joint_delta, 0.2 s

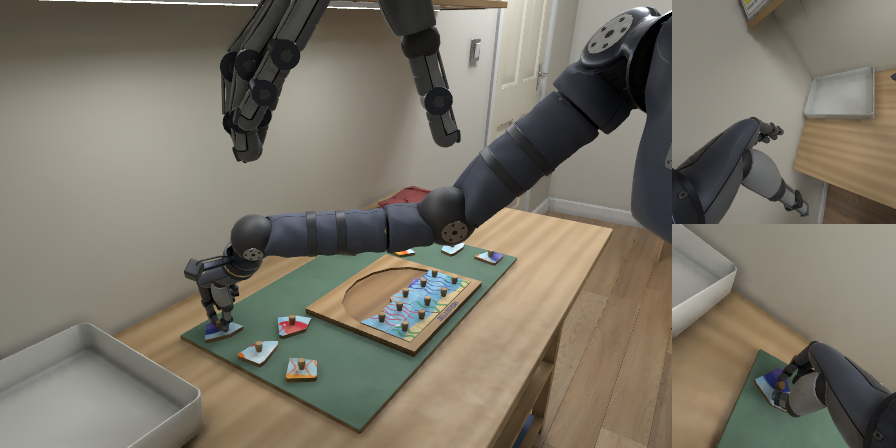R joints 39 12 -7 50 -16 -65 54, 675 -379 32, 0 0 -100, 65 -76 0, 5, tips 15 32 124, 15 61 126, 6 44 74, -10 40 66, -21 39 60. L joints 106 42 -74 113 76 -97 68, 507 138 483, 0 0 -100, -100 0 0, 96, tips 15 12 123, 21 -106 124, 4 -106 125, -13 -107 122, -28 -104 102. Torso joints 753. Base. Camera 549 435 543, -10 -92 -37, -99 12 -1

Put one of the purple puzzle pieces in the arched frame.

R501500500498500501500495t500504500i501495500m500500500r500500500l500500500 B500500500
